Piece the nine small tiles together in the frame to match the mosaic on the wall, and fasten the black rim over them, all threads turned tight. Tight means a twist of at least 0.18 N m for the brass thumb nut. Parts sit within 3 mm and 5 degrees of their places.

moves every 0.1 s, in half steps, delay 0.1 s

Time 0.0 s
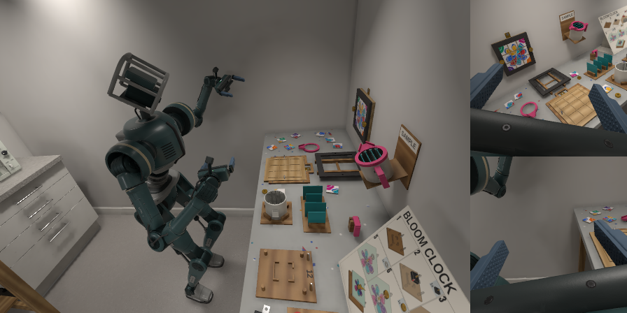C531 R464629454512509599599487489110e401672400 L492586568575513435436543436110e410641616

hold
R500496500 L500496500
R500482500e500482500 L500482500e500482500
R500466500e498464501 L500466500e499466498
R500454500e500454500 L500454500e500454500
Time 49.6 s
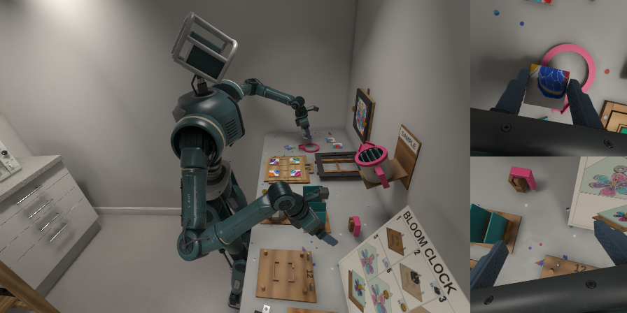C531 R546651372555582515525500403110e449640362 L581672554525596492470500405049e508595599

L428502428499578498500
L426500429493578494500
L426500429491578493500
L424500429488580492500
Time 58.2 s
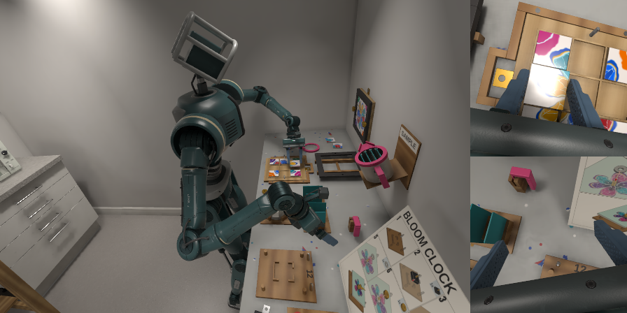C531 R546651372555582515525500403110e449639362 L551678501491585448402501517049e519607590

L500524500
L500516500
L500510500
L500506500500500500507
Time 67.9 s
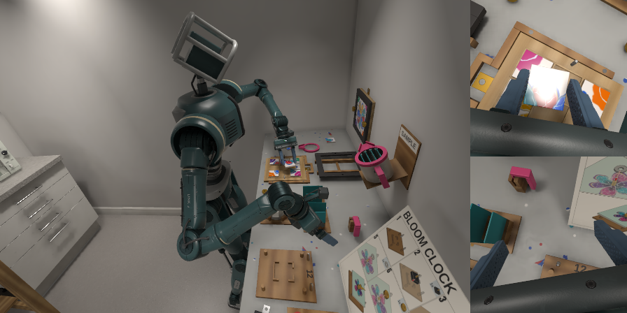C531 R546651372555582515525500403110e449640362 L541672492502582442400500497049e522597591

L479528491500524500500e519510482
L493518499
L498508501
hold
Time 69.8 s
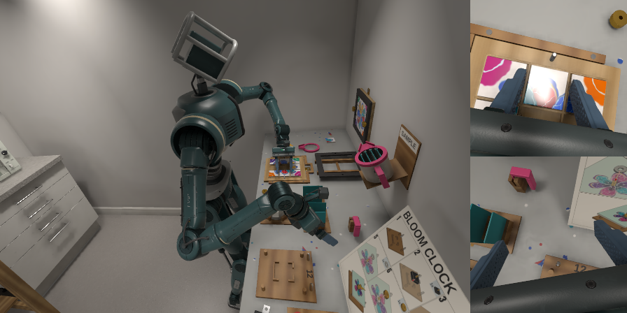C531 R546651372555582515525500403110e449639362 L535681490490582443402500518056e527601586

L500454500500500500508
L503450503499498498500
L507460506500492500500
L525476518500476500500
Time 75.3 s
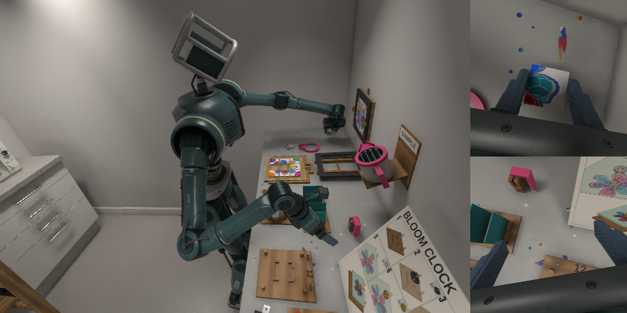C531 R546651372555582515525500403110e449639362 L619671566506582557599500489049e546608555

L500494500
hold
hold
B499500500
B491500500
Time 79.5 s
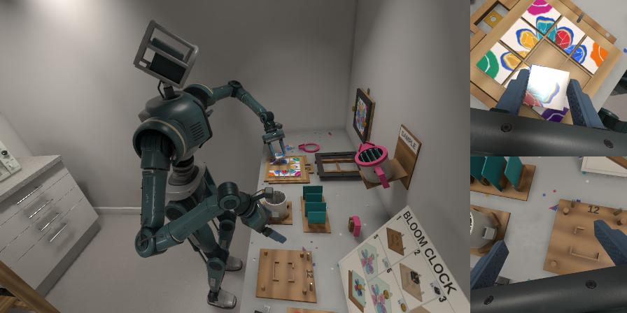C531 R511651379555582515525500403110e414639368 L531671511508582444401500486049e487596597

L466530469498548501500
L482530481500526500500
L493520494500510500500
hold
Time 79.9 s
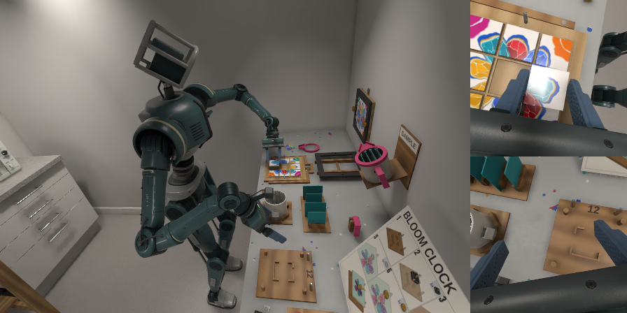C531 R511651379555582515525500403110e414639368 L525676506491582443401500516049e491600593

L500502500
hold
hold
L498512501
L498522501
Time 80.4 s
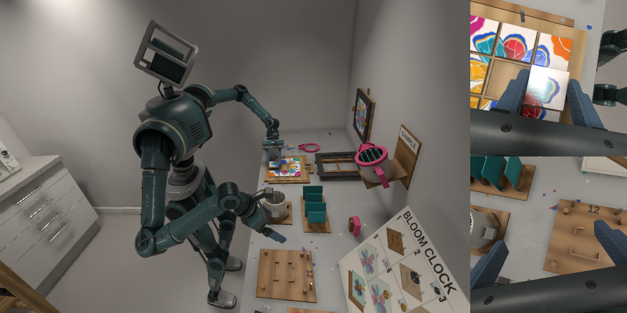C531 R511651379555582515525500403110e414639368 L525678505490582443402500517049e492601592

L498524501
L500518500
L500510500
L500506500501500497507
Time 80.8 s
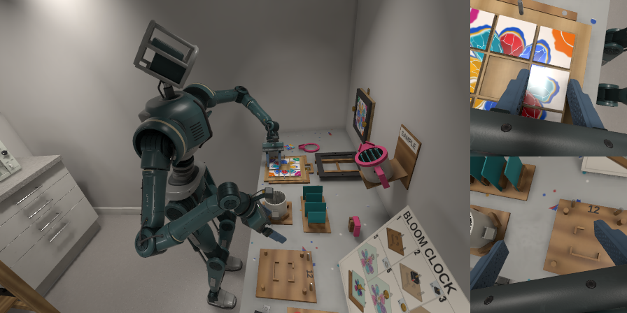C531 R511651379555582515525500403110e414639368 L524682506490582443402500517049e492603592

hold
L500500500500500500500
hold
hold
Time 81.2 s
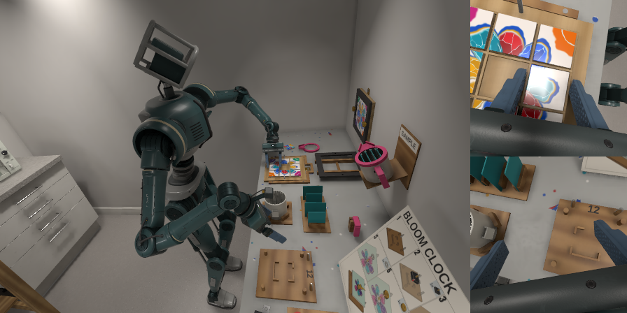C531 R511651379555582515525500403110e414639368 L524683506490582444402501517056e492603592

hold
L498474501
L500450500500500500508
L501444502500498500500
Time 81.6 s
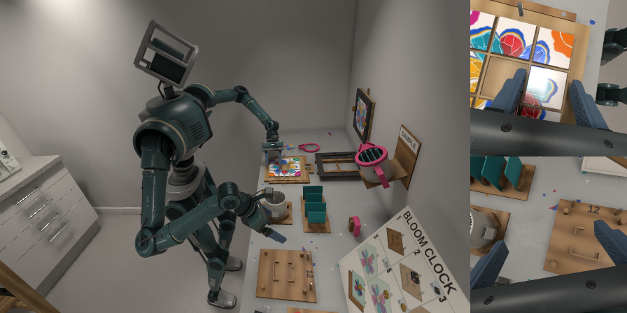C531 R511651379555582515525500403110e414639368 L524677506491582444402500517059e491601593

L505456507500492500500
L515474522500476500500
L527490541500456500500
L537498560502434499500
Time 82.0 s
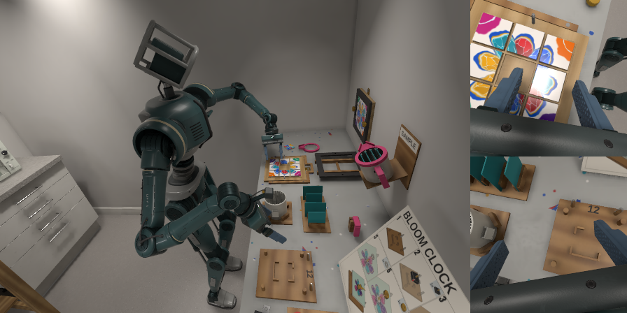C531 R511651379555582515525500403110e414639368 L528671510501582443400501498064e486597598

L545500575503418501500
L549500577501414502500
L549500577501414502500
L550500581501412502500e467508515
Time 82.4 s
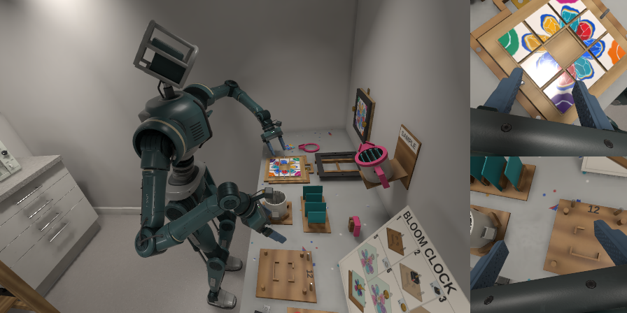C531 R511651379555582515525500403110e414639368 L538671527534583456420500440064e476594604

L551500583501410502500e481510507
L550500588501410502500
L550498588500408500500
L547502585501410502500
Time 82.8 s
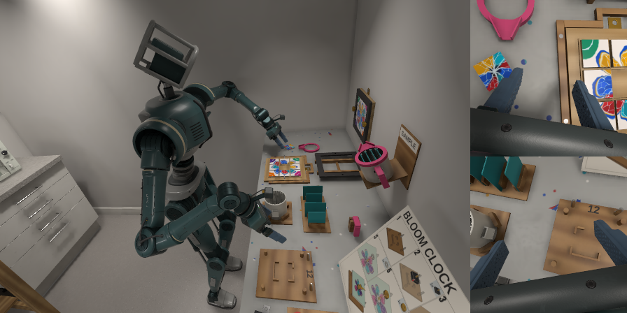C531 R511651379555582515525500403110e414639368 L548671543551584482467500406064e474595605

L543508580501414502500
L534520564500432500500
L522534543500454500500
L512530523500474500500
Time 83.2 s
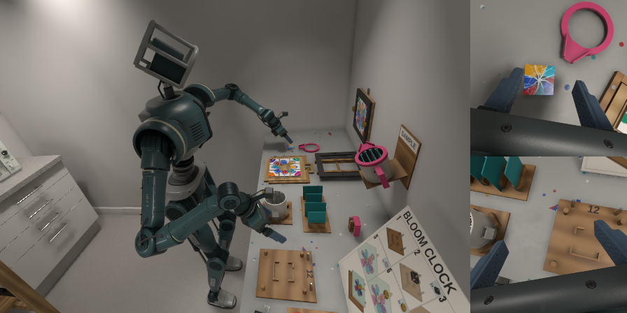C531 R511651379555582515525500403110e414639368 L556675560552584514526500403064e479600602

L504522509
L501510502
hold
hold
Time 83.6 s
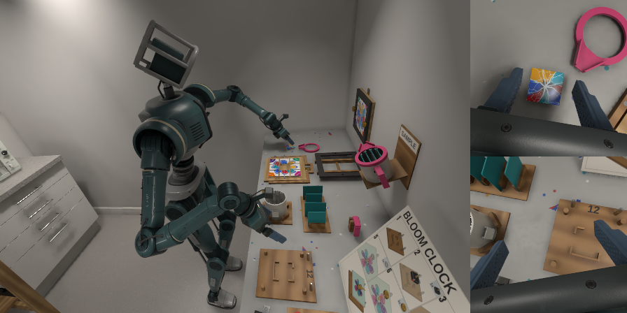C531 R511651379555582515525500403110e414639368 L557678561551584517530500405064e480602601

L501518497499498503500
L501534497499496503497
L502536499500496500500
L500526500500498500496
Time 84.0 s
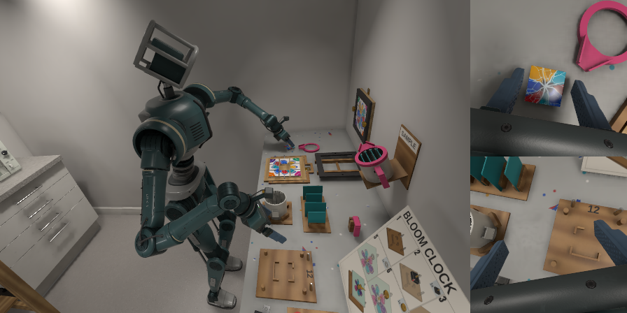C531 R511651379555582515525500403110e414639368 L557683560550585517532500405061e481604599

L500516500
L500510500e506496498
hold
hold
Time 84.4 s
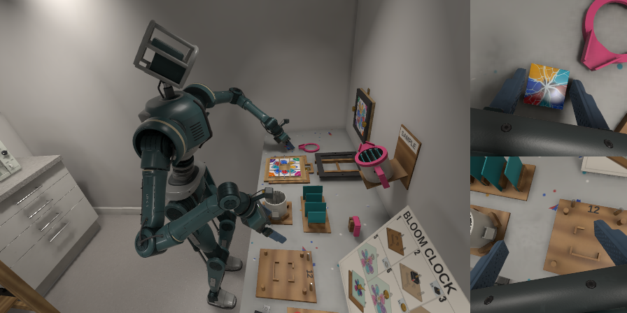C531 R511651379555582515525500403110e414639368 L557686561550585517533500406057e483605598

hold
L500500500500498500489
hold
L500502500500500500500
hold
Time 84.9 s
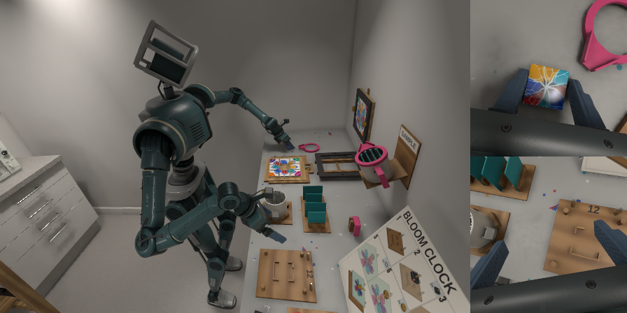C531 R511651379555582515525500403110e414639368 L557686561550585518534500406050e483605598

hold
hold
L500470500
L500440500
L499432496
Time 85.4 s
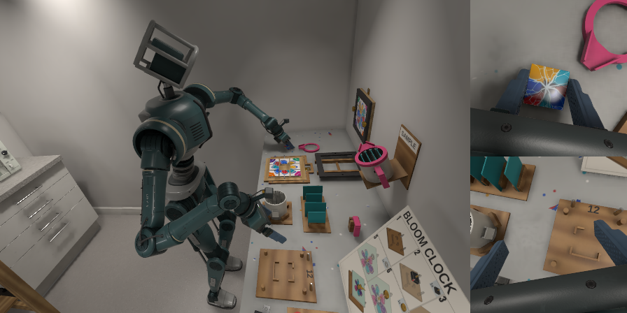C531 R511651379555582515525500403110e414639368 L557682561550585518533500406049e482602600

L497440488500504500500
L489464463500510500500
L480486435500516500500
L472498404500524500500
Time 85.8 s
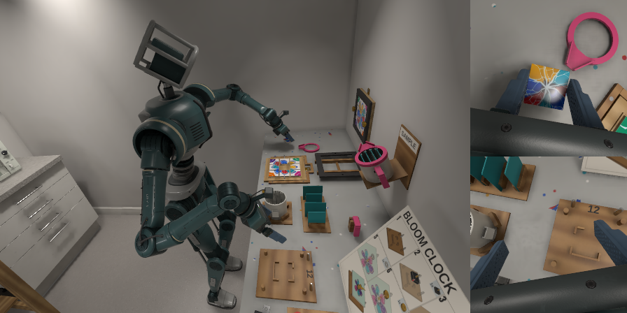C531 R511651379555582515525500403110e414639368 L555671555550585515528500404049e482601600

L466500384500530500500e533518474
L461500378500534500500e537520468
L460500374500534500500e542524459
L461504378500532500500e543528452
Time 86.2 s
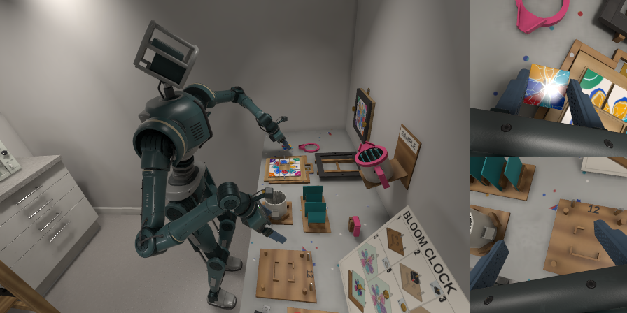C531 R511651379555582515525500403110e414640368 L548671530553585503505500400049e490605593

L465508382497530499500e541530447
L472522408498524501500
L479530437500518500500
L489526468500510500500
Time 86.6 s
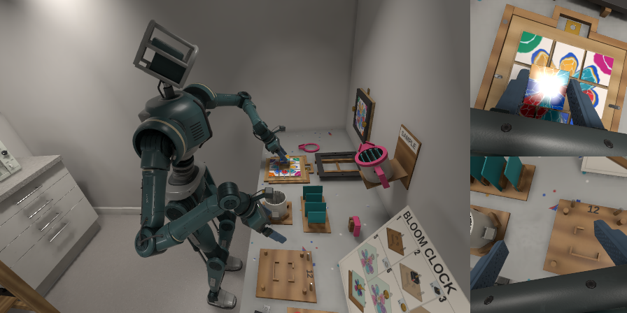C531 R511651379555582515525500403110e413639368 L541674507552585492485500401049e497612583

L496518489
L499508498
hold
hold
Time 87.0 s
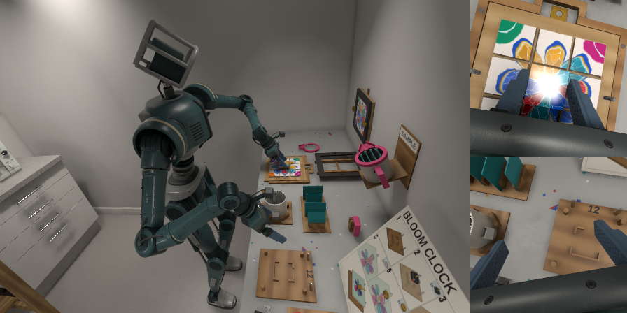C531 R511651379555582515525500403110e413639368 L540678505552585491482500402049e497613581

L500508500
L503516501
L503518501
L503514501
